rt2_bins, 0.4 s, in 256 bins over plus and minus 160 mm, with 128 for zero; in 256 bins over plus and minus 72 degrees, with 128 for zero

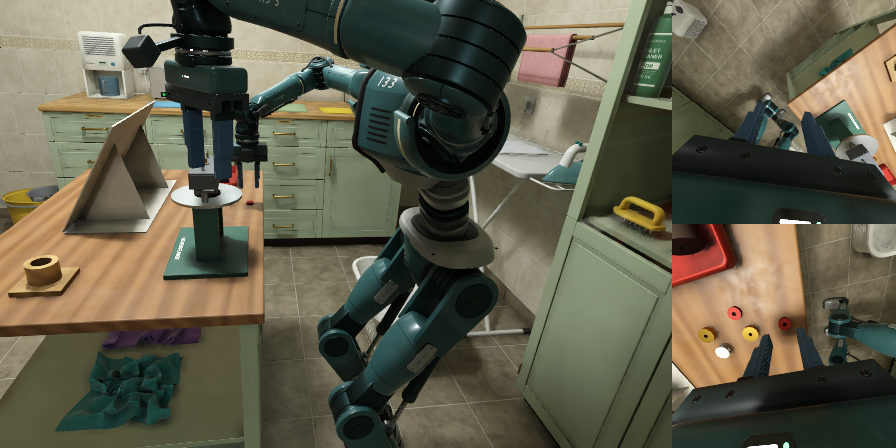R 396 -351 65, -1 0 -100, -100 -2 1, 35. L 422 318 315, 1 0 -100, 62 -79 1, 52. Base. Camera 353 859 469, -17 -90 -40, -99 16 6

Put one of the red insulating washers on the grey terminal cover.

0 128 128 124 128 128 128 175 128 128 128 128 128 128 135 128 128 128
